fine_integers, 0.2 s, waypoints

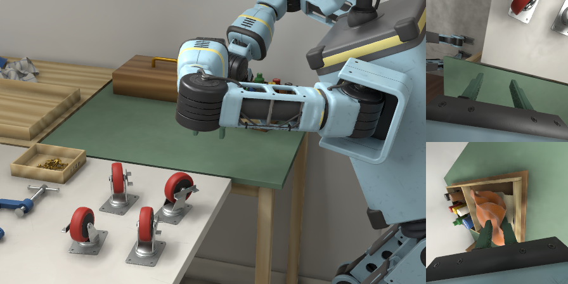R 459 -212 916, 0 -62 -79, 0 79 -62, 22. L 434 146 988, 0 0 -100, 99 11 0, 58. Base. Camera -161 1634 1748, 33 -84 -44, -93 -37 1
45942,-21158,91568,-10,-29689,10239,2162,43367,14594,98792,20944,23374,32,5754,0,0,0

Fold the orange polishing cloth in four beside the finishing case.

45921,-20062,93174,-5,-29724,10107,2462,43361,14608,98793,20930,23374,60,5754,-1,0,-3
